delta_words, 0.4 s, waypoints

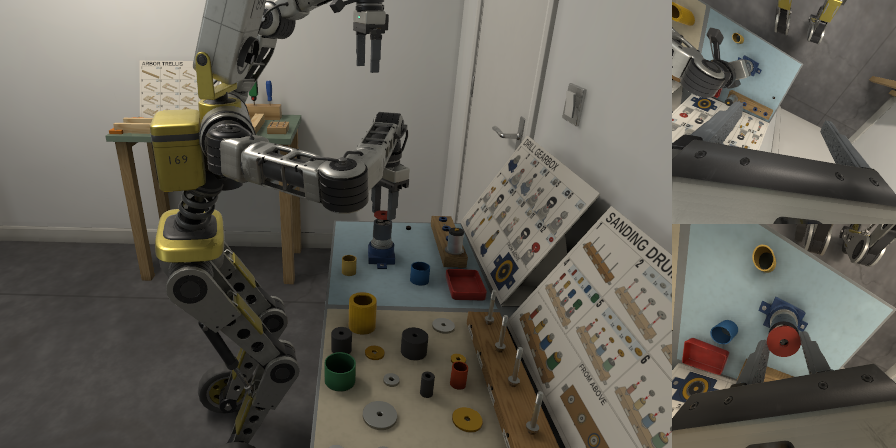R 119 483 1091, 0 100 0, -61 0 80, 44. L 78 161 1252, 0 100 0, -23 0 97, 110. Base. Camera 613, 0 43 90, 100 0 0

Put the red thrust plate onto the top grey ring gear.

R down 16 close 10 L right 0 B500500500
